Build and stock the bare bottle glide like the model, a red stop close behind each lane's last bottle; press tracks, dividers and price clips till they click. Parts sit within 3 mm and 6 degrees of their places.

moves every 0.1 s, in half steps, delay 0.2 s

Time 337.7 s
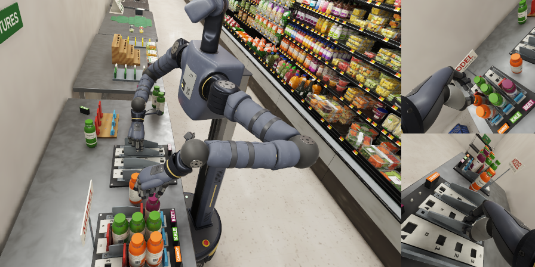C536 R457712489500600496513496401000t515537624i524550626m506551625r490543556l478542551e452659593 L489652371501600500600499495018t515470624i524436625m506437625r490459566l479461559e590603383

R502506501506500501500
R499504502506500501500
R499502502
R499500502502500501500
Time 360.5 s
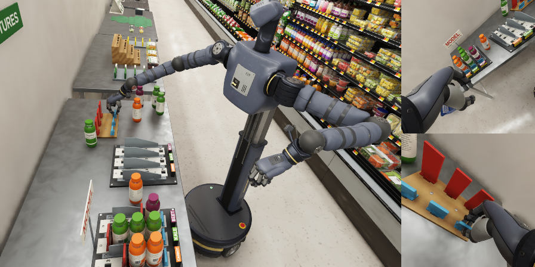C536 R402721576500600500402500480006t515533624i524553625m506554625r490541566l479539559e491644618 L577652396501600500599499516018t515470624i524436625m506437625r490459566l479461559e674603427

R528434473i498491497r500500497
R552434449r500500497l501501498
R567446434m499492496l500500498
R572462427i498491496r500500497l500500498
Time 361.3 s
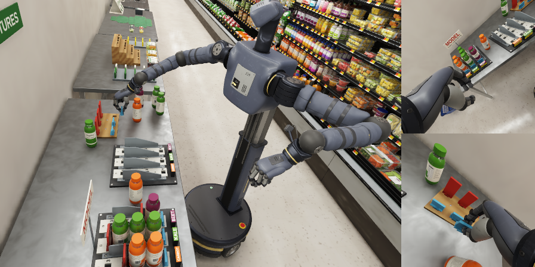C536 R421702556499600500402499480003t515535624i523553625m507554625r491540560l479540554e494639625 L577652396501600500599499516018t515470624i524436625m506437625r490459566l479461559e674603427

R585494428r500501498l500501499
R587498429500502500500
R588502430498504499500
R588504432
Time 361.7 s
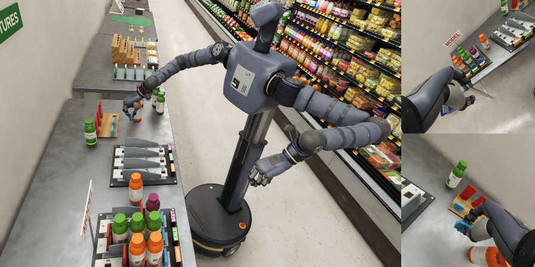C536 R439700540500600500402500481003t515535624i523553625m507554625r490541557l478541552e495647619 L577652396501600500599499516018t515470624i524436625m506437625r490459566l479461559e674603427

R588502432501502498500r500501499l500501499
R588500432e506546442
R587494429e504544436
R585492428500498500500e509544432
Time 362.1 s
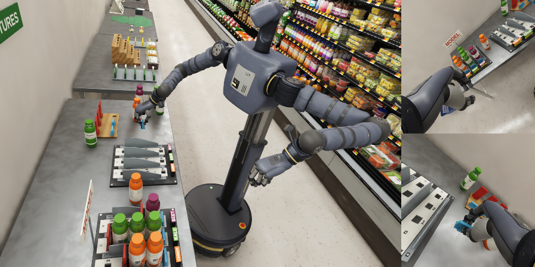C536 R458700526500600500401500483003t515535624i523553625m507554625r490542556l478542551e497657609 L577652396501600500599499516018t515470624i524436625m506437625r490459566l479461559e674603427

R584502430500496500500e516544430
R577518436500496500500e521542435
R559548452e525536454
R537568471501498498500
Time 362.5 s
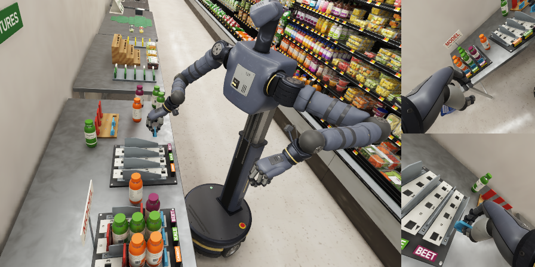C536 R476700511500600500402500481003t515535624i523553625m507554625r490542556l478542551e500667594 L577652396501600500599499516018t515470624i524436625m506437625r490459566l479461559e674603427

R517562486
R506544496i499492497r500501500
R500524500
R500510500
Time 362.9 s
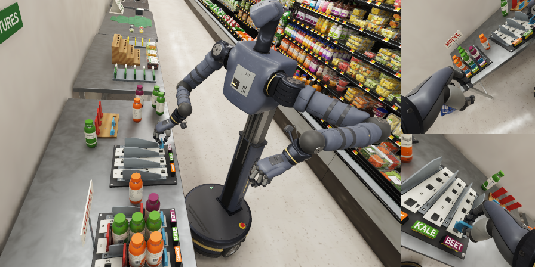C536 R483712505500600500402500480003t515535624i523553625m507554625r490542556l478542551e504671591 L577652396501600500599499516018t515470624i524436625m506437625r490459566l479461559e674603427

R500502500
hold
hold
hold
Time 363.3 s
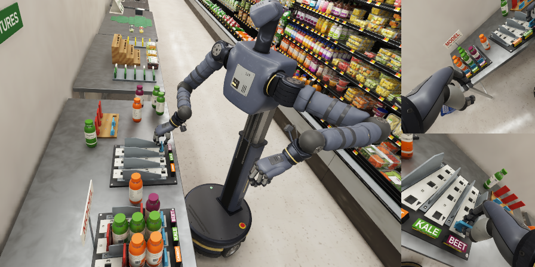C536 R483714505500600500402500480003t515535624i524553625m507554625r490543556l478542551e505671591 L577652396501600500599499516018t515470624i524436625m506437625r490459566l479461559e674603427

R497502501497504501500
R496504500493506501500
R497506501
R499508502498502499500
R500512500
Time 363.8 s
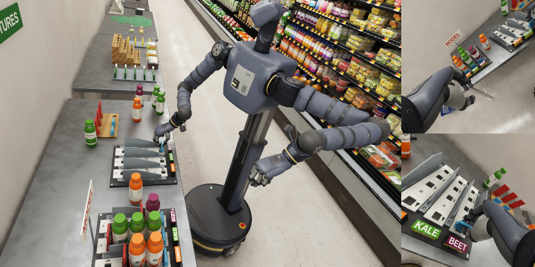C536 R483715505500600497401500483003t515535624i525553625m507554625r490543556l478542551e506671592 L577652396501600500599499516018t515470624i524436625m506437625r490459566l479461559e674603427

R500514500
R500516500
R502516501
hold
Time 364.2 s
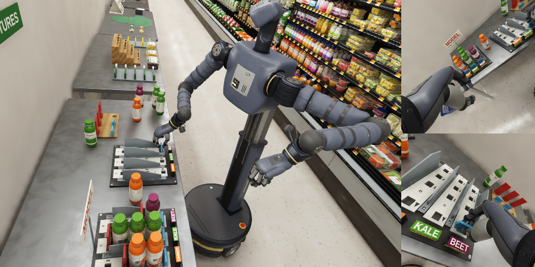C536 R482718505500600497401500484003t515535624i525553625m507554625r490543556l478542551e506672592 L577652396501600500599499516018t515470624i524436625m506437625r490459566l479461559e674603427

R500502500
hold
hold
R500504500t501508498i499496499m499496498
Rt500501500i500500501m500499500
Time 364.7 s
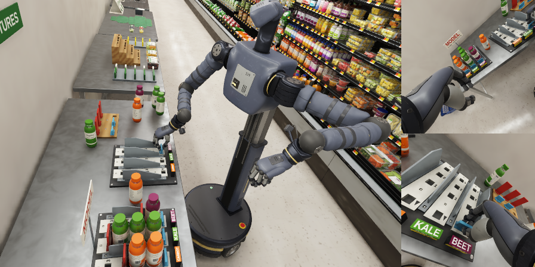C536 R483719505500600497401500483003t515535624i525553626m507554625r490543556l478542551e507672592 L577652396501600500599499516018t515470624i524436625m506437625r490459566l479461559e674603427

Rt500499500i500502500m500502500
R500500500t500497500i500503499m500503500
R500476500t500496500i500504499m500504500
R494446504t500492500i500511500m500509500r500499502l500499501e482488501
R469430519t500490500i500514500m500513500r500500504l501497503e467474514
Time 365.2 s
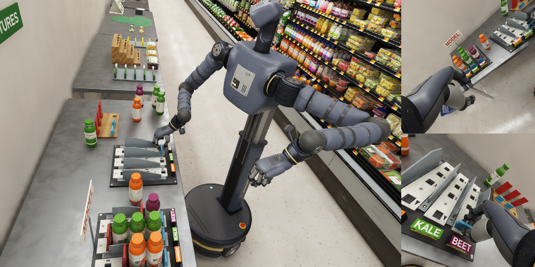C536 R483717505501600497401500483010t515532624i525556625m507557625r490543556l478542551e507672592 L577652396501600500599499516018t515470624i524436625m506437625r490459566l479461559e674603427

R442432537502500501500t500494500i499511500r500499503l500499504e462462531
R421444550r500498506l500499503e462456545
R412456555l501499506e466452551
R408470559r500500503
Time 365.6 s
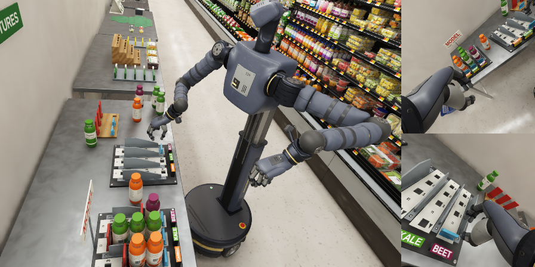C536 R472704511500600498401500484031t515524624i524569625m507570625r490541560l478540554e499665598 L577652396501600501599499516018t515470624i524436625m506437625r490459566l479461559e674603427

R405478560502500501500r500500502
R405486560r500500502
R404492558
R405498560500500500500
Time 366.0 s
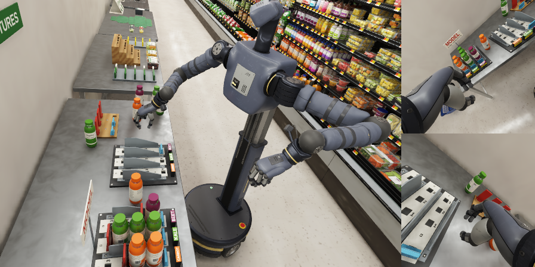C536 R452699524500600499401500483031t515524624i524570625m507570625r490541565l479539559e494655608 L577652396501600500599499516018t515470624i524436625m506437625r490459566l479461559e674603427

R405504560
R407510561502498501500e488466523
R407516561
R409522562502498501500
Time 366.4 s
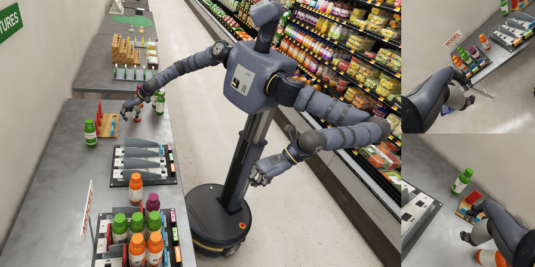C536 R432699537500600499402500483031t515524624i524570625m507570625r490540565l479539559e492647615 L577652396501600500599499516018t515470624i524436625m506437625r490459566l479461559e674603427

R413530562
R420538556500496500500
R432544549
R457542533501498503500
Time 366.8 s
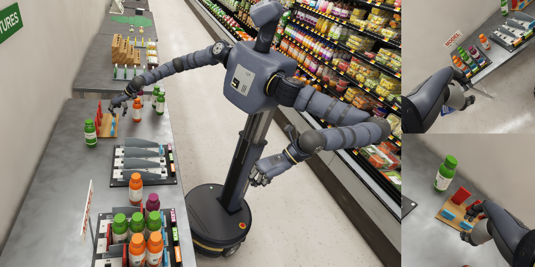C536 R413705550501600500402501481031t515524624i524570625m507570625r490540565l479539559e490645615 L577652396501600500599499516018t515470624i524436625m506437625r490459566l479461559e674603427

R477532516
R493520506
R499508502
R500502500
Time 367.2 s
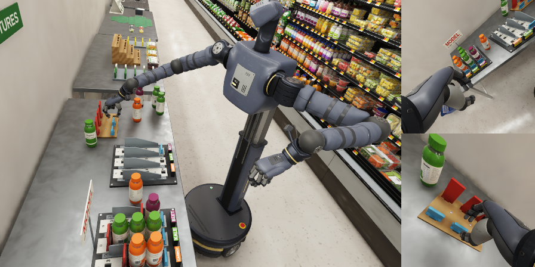C536 R406712555500600500402500480031t515524624i524570625m507570625r490540565l479539559e489647612 L577652396501600500599499516018t515470624i524436625m506437625r490459566l479461559e674603427

hold
hold
hold
R500522500t500505500i500495500m500496500
R500540500
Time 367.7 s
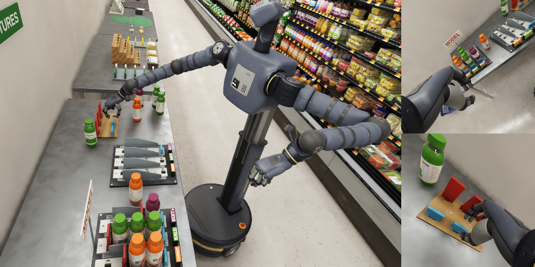C536 R406713555500600500402500480031t515524624i524570625m507570625r490540565l479539559e489647612 L577652396501600500599499516018t515470624i524436625m506437625r490459566l479461559e674603427

R502542501t500505500i500495500m500496500
R500528500t500504500i500495500m500495500
R500514500t500504500i500495500
Rt500504500i500494500m500495500
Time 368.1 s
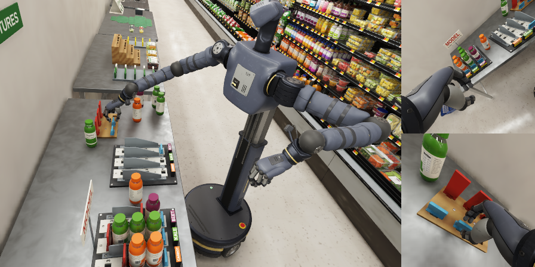C536 R406720555500600500402500480020t515530624i524564626m507565625r490540565l479539559e490650609 L577652396501600500599499516018t515470624i524436625m506437625r490459566l479461559e674603427

Rt500504500i500494500m500495500
Rt500504500i500494500m500495500
Rt500504500i500494500m500495500
Rt500505500i500494500m500495500
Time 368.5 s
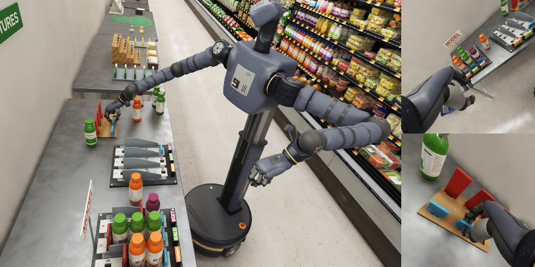C536 R406721555500600500402500480008t515534624i524557626m507559625r490540565l479539559e490650609 L577652396501600500599499516018t515470624i524436625m506437625r490459566l479461559e674603427

Rt499500500i500499499m500495500
Rt500505498i499496498m499499499
Rt501512495i498494497m499497497r500500498l500501498
Rt502519493i498491497m499495496r500500497l500500497
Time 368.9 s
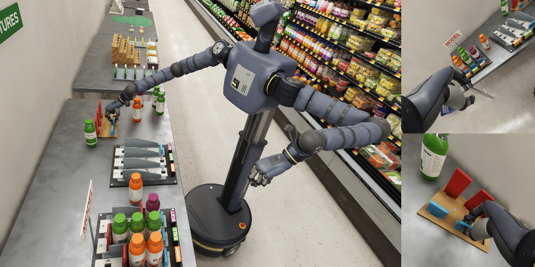C536 R406721555500600500402500480005t515534625i524554626m507555626r490540565l479539559e490650609 L577652396501600500599499516018t515470624i524436625m506437625r490459566l479461559e674603427

R500496500m500493497
R500474500r500500497l501500497
R501446498i497490496r500500497
R508418493l501501498e490464528
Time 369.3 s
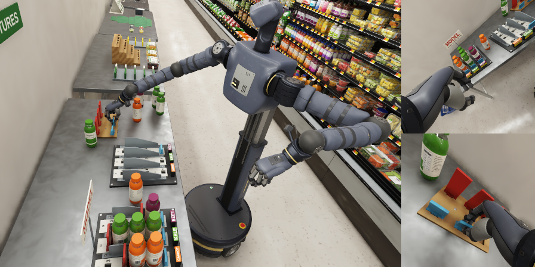C536 R406719555500600500402500480003t515537624i524554626m507556625r490540562l479539556e490649610 L577652396501600500599499516018t515470624i524436625m506437625r490459566l479461559e674603427

R519406482m499493496r500500497l500500498
R536414464499498497500
R551432446i498491496r499501497l500500498
R563458432
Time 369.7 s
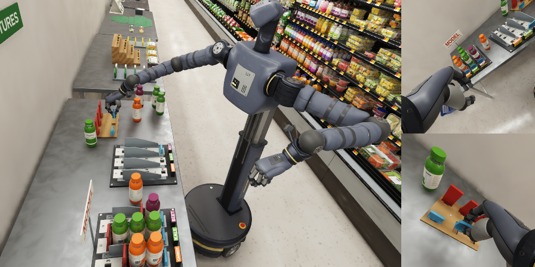C536 R410701551500600500402500479003t515537624i524554626m507556625r491540559l479539554e489643615 L577652396501600500599499516018t515470624i524436625m506437625r490459566l479461559e674603427

R571480424500498500500
R578494423m499493497r500501499l500501499
R577498425500496500500
R579500426e500526465
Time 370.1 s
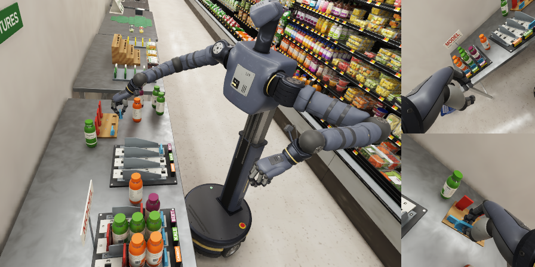C536 R425695535500600500402500478003t515537624i524554625m507556625r490541557l479540552e489646612 L577652396501600500599499516018t515470624i524436625m506437625r490459566l479461559e674603427

R580500429r500501499l500501499
R580500429501498498500
R582502429
R584502430
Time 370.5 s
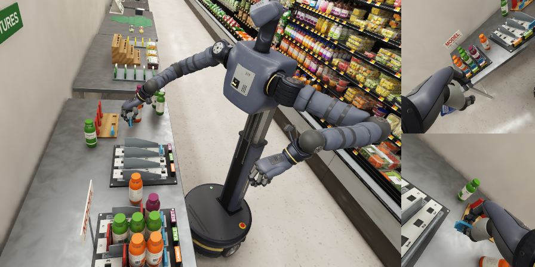C536 R442695520500600500403500477003t515537624i524554625m506556625r490542556l478541551e489652604 L577652396501600500599499516018t515470624i524436625m506437625r490459566l479461559e674603427

R585504433
R585504433e509532441
R584504435
R586502436498502499500
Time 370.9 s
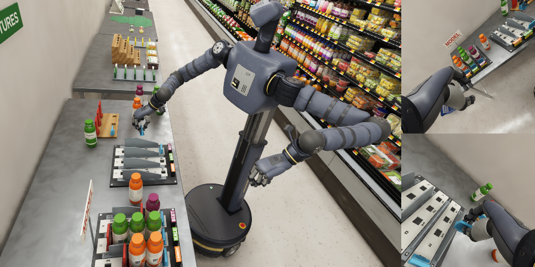C536 R460696505500600500403500476003t515537624i524554625m506556625r490542556l478541551e492660591 L577652396501600500599499516018t515470624i524436625m506437625r490459566l479461559e674603427

R587508438498504499500
R583524441500504500500
R575542446e533528440
R555562461501502498500e530524463
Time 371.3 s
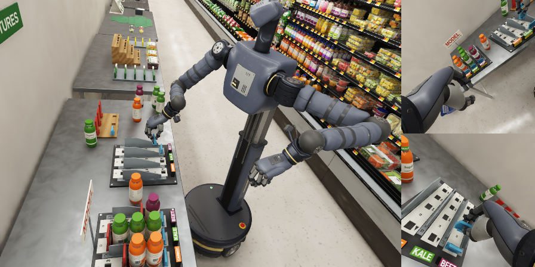C536 R478698492500600499402500479003t515537624i524554625m506556625r490542556l478541551e497668577 L577652396501600500599499516018t515470624i524436625m506437625r490459566l479461559e674603427

R533572475e528520482
R516562489e521514496
R505540498
R500520500
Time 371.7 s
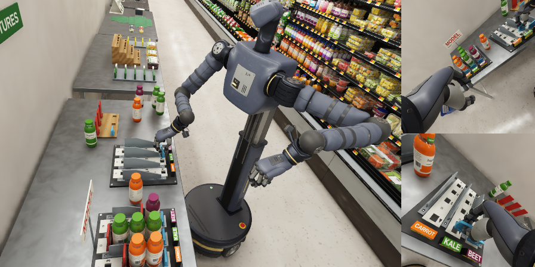C536 R487711486501600500402501479003t515537624i524554625m506556625r490542556l478541551e503672571 L577652396501600500599499516018t515470624i524436625m506437625r490459566l479461559e674603427

R500510500
hold
hold
hold
